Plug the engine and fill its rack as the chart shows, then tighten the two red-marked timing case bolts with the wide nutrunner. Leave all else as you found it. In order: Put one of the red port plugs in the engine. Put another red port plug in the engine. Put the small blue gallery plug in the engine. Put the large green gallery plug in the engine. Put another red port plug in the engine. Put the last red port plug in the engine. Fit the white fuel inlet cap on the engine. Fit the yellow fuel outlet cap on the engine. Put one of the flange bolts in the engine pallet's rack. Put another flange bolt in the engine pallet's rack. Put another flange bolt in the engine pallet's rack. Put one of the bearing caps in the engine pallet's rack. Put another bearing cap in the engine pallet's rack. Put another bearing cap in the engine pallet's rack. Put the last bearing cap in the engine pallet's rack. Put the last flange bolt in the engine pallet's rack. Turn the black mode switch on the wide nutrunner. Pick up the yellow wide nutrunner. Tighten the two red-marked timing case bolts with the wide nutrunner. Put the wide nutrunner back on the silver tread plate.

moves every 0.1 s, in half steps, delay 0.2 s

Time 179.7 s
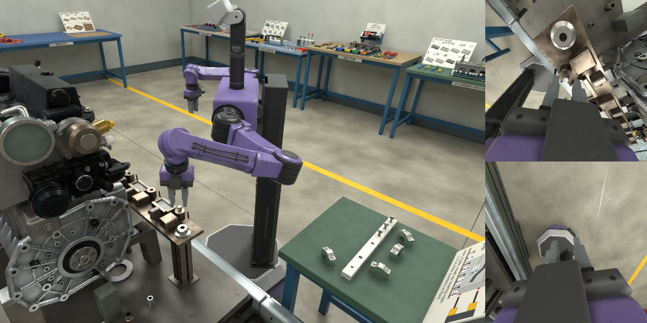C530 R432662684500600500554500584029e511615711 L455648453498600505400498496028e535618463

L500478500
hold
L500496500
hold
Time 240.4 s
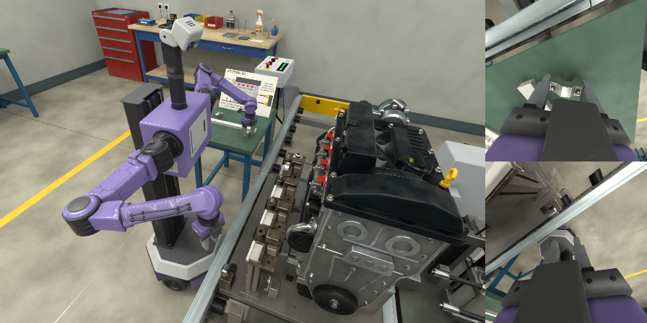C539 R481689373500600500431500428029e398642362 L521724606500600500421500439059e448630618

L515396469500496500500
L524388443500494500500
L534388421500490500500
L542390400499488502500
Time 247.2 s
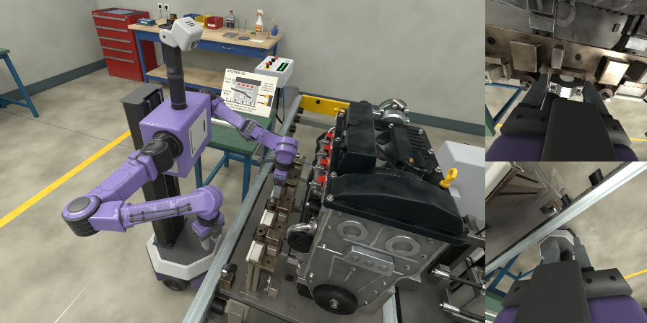C539 R481689373500600500431500428029e398642362 L547686436500600500465500406070e520658511

L500476500
L499454502
L502436505
L511426523500502500500
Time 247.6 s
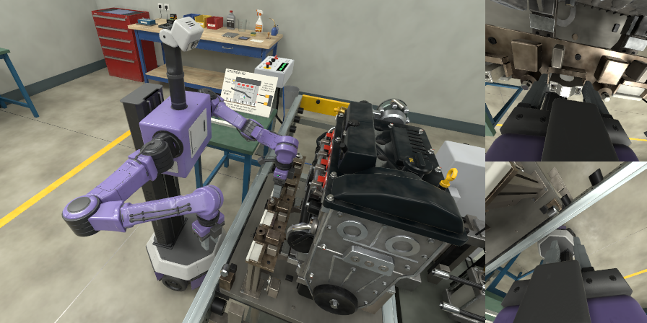C539 R481689373500600500431500428029e398642362 L547684436500600500465500406070e520657511

L521428548500506500500
L538440584500510500500
L552452616500514500500
L561464640500516500500
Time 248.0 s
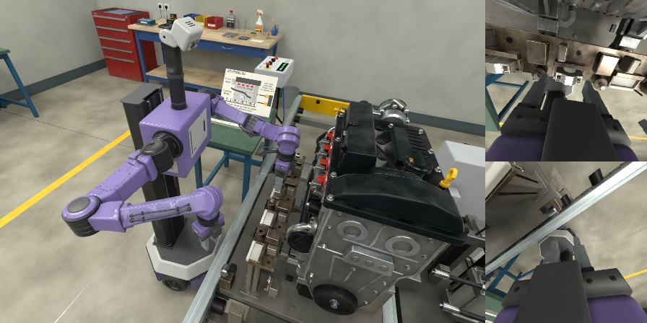C539 R481689373500600500431500428029e398642362 L549673440500600500463500407070e524650515

L563472654500520500503
L558478660500520500500
L554482665502522501505
L547484667502522501500e508474651
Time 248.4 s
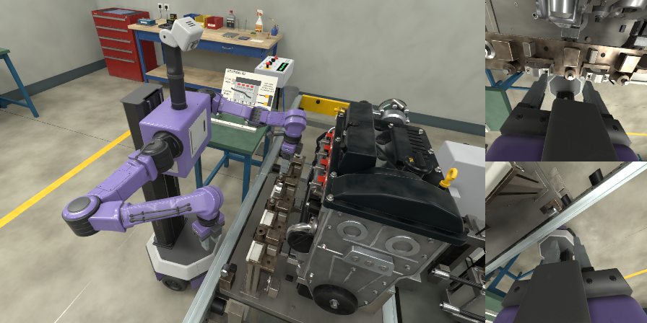C539 R481689373500600500431500428029e398642362 L558667461501600499455499411073e531648535

L542488670501522503500
L537492672501522503500
L531498672501522503500e473476643
L526502668502522501500e461474641
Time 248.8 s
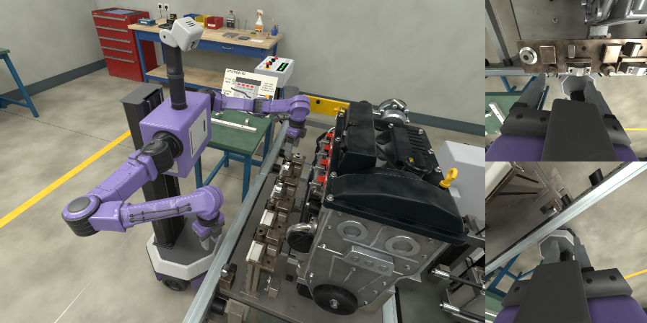C539 R481689373500600500431500428029e398642362 L565664487501600499445500417078e531645559

L518506659502522501500
L513506632502518501500
L508506598502514501500
L505504559
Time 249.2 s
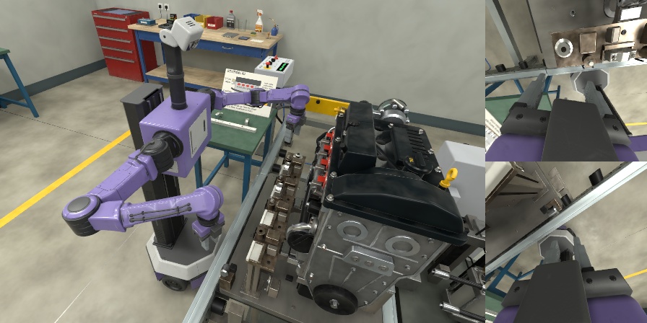C539 R481689373500600500431500428029e398642362 L569665513501600499435500424078e525642579

hold
hold
hold
hold
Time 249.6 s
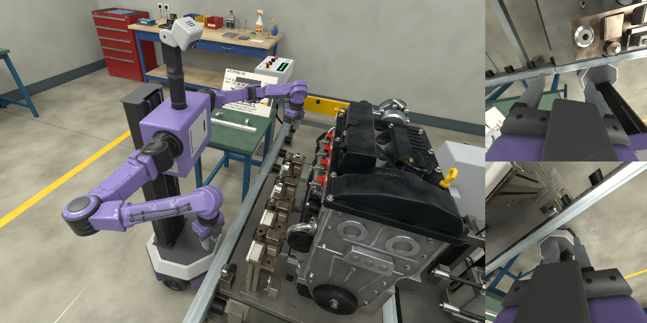C539 R481689373500600500431500428029e398642362 L570665522500600500432500427078e522642584

B500500502
B496500510
B490500525
R499498502 B484499543
L495496507 B479499558
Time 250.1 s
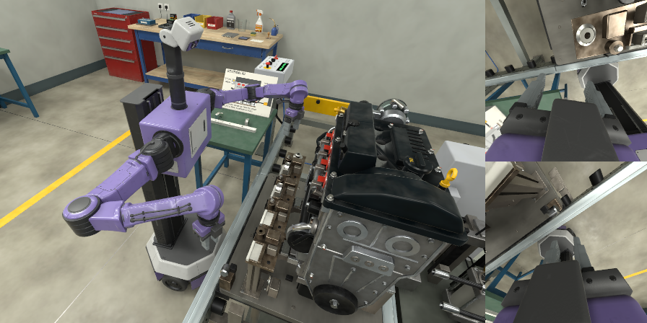C539 R482689373500600500431500427029e399642362 L569665524500600500432500426078e521641585

R501498504 B475498567
B474498569
B475498567
B478499557
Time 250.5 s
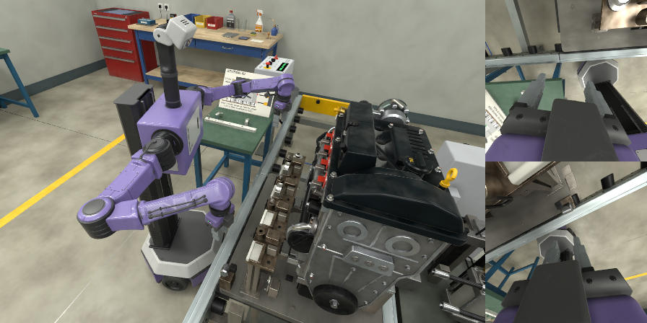C539 R493689386500600500445500416029e415642360 L552665550500600500446500416078e489641604

B483499544
B489500528
L503502497
R501502496 L504502495
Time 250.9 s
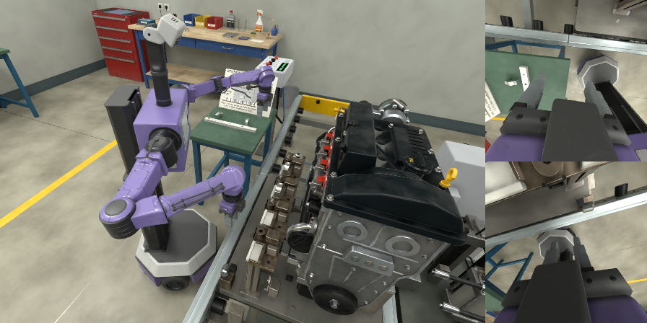C539 R499689399500600500459500409029e426642361 L533665570501600500460500408078e466641612

hold
R499500497
hold
hold
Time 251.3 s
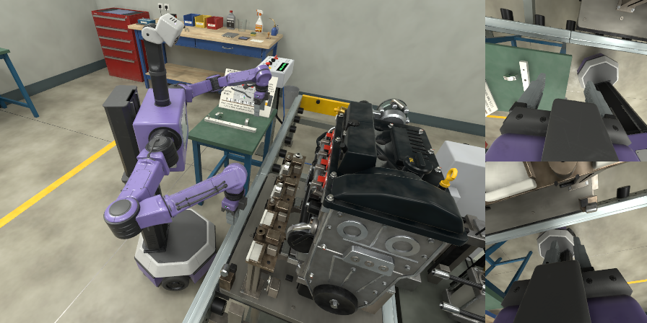C539 R500689399500600500459500409029e425642361 L532665570500600500461500408078e466641612

hold
hold
L492502512500502500500
L481504529500504500500
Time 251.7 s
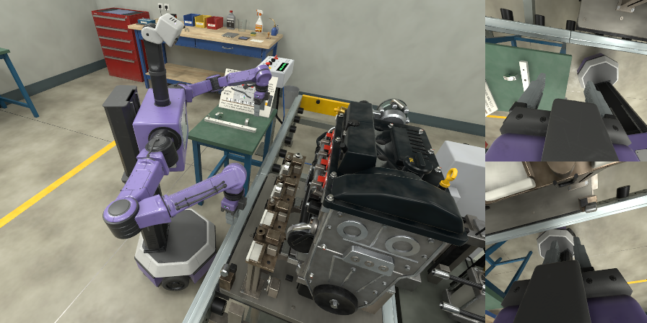C539 R500689399500600500459500409029e425642361 L532665570500600500461500408078e466641612

L463508557500510500500
L445514583500514500500e419496554
L427520610500520500500
L414526629500522500500
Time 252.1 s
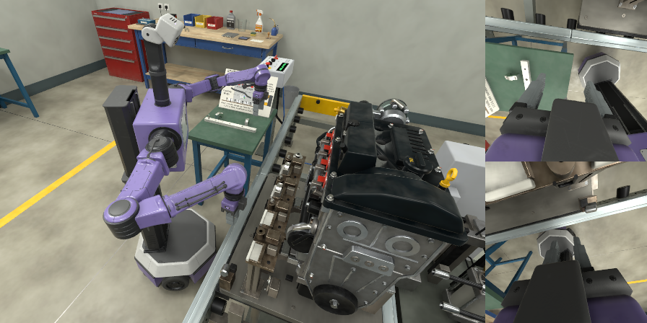C539 R500689399500600500459500409029e425642361 L530666574500600500459500409078e463642614

L407534639499524502500
L405540643499524502500
L405548644501524503500
L405552643502524501500
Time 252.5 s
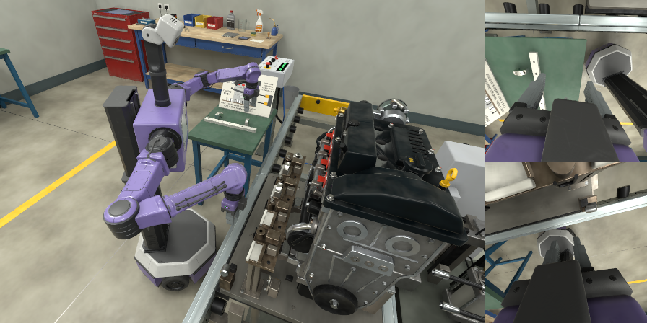C539 R500689399500600500459500409029e425642361 L516670595501600500447500415078e439641626

L405558643502524501500
L407562639500524500500
L407568639500524500500e389468490
L409572638500524500500e401470486
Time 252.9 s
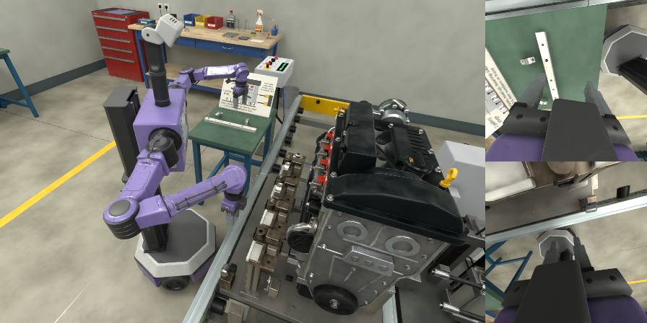C539 R500689399500600500459500409029e425642361 L501679617500600500436500423078e417637628

L410578636502524501500e419472484
L412582634502522501500e440478485
L414586631502522501500
L414588629502522501500
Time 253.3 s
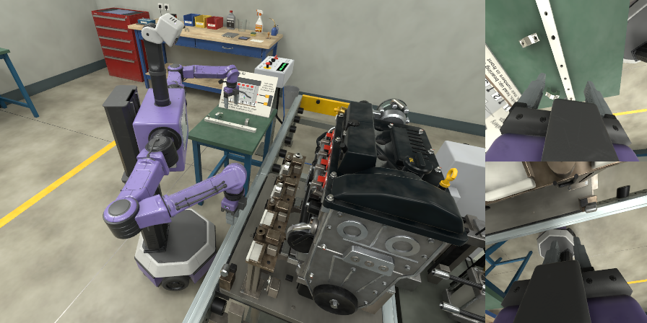C539 R500689399500600500459500409029e425642361 L487690639500600500427500432078e403633626

L420584618500520500500
L430576603500518500500
L447560579
L463542557502510501500
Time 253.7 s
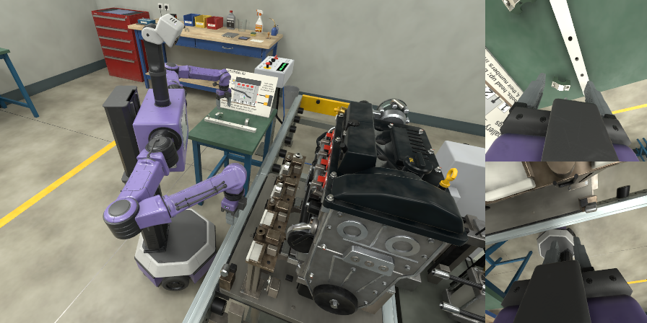C539 R500689399500600500459500409029e425642361 L475703656500600500420500440078e399632625

L480524533
hold
L496504505
hold
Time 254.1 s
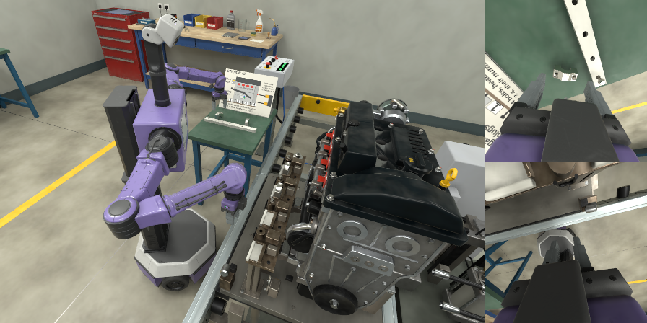C539 R500689399500600500459500409029e425642361 L468711667500600499416499445078e399633625

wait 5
L501500498
hold
hold
hold
L500514500
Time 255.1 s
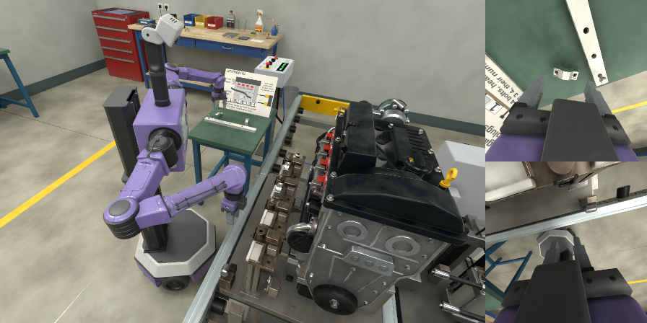C539 R500689399500600500459500409029e425642361 L468711667499600500416500446078e399633625

L500530500
L501550498
L501564498
L501562498
L500554500
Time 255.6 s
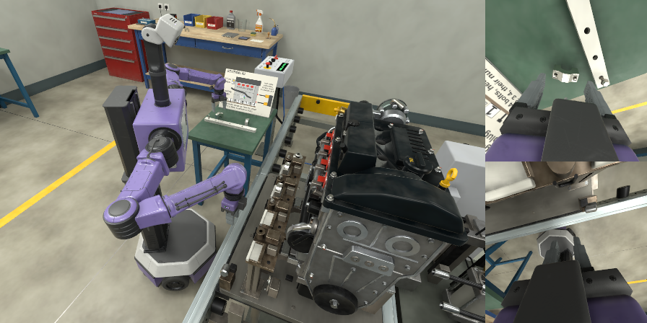C539 R500689399500600500459500409029e425642361 L468716667499600500416499446078e401635626

L500538500501500498500
L500528500
L500516500
hold
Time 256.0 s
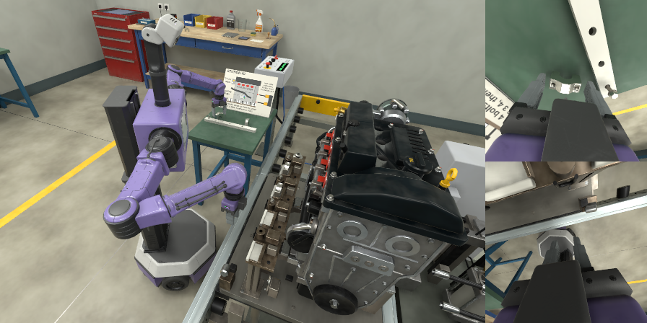C539 R500689399500600500459500409029e425642361 L468724667500600500416500446078e403636626

hold
hold
L500500500500500500460
L500500500500500500460
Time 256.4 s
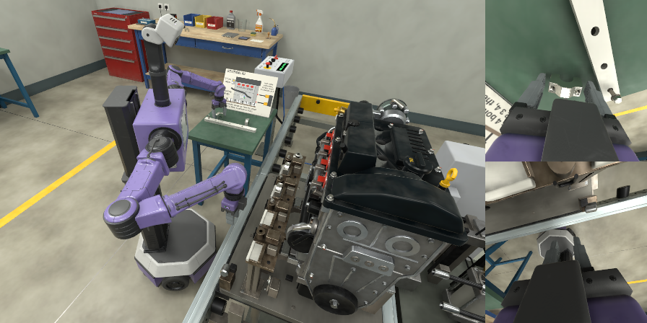C539 R500689399500600500459500409029e425642361 L468726667500600500416500446078e403637626

L500500500500500500460
L500500500500500500490
L500500500500500500490
L500500500500500500490
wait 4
L500486500
L501468498
L501438496500502500500e481480493
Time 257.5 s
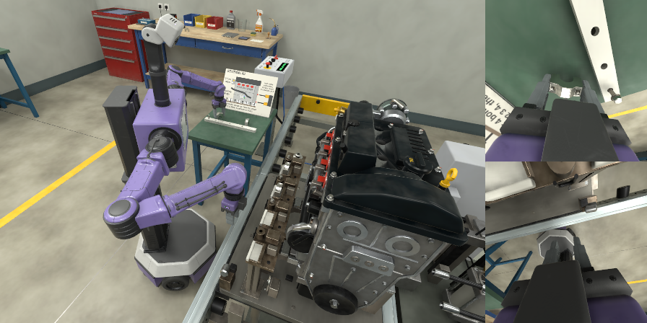C539 R500689399500600500459500409029e425642361 L468726667500600500416500446059e403637626

L503414491500504500500
L511402474500516500500
L521400452500532500500
L533406425500552500500
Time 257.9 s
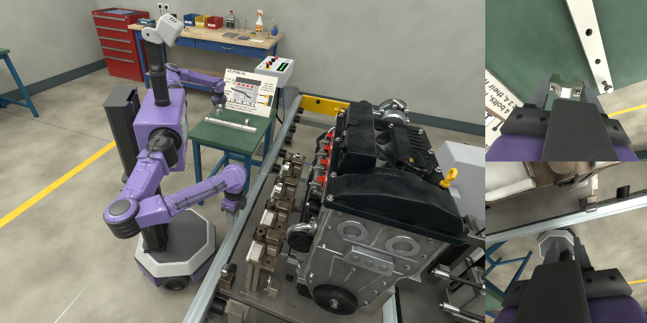C539 R500689399500600500459500409029e425642361 L468717666500600500415500447059e401634626

L543414403499568502500
L547420389499578502500
L549426384499582502500
L547430385500584500500e510488501
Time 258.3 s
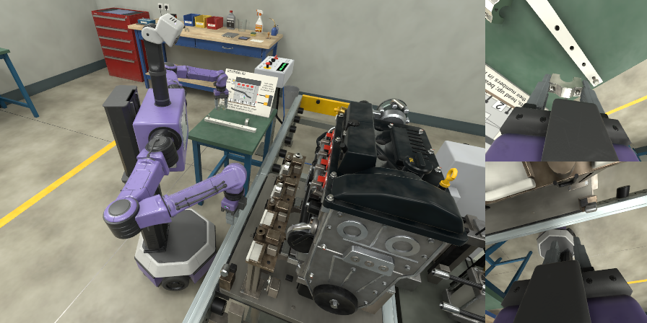C539 R500689399500600500459500409029e425642361 L473702655500600501404500471059e397632624

L544434388498586499500
L540436391498586499500
L537438394497586501500
L535440400499586502500
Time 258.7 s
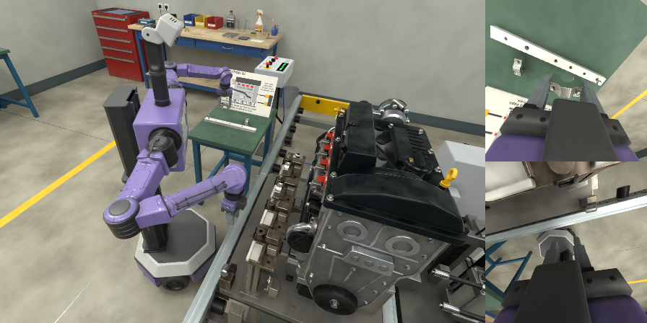C539 R500689399500600500459500409029e425642361 L481690636500600501402500522059e398630625

L534444404500586500500
L533448408500586500500
L532450409498584499500
L532452414498584499500
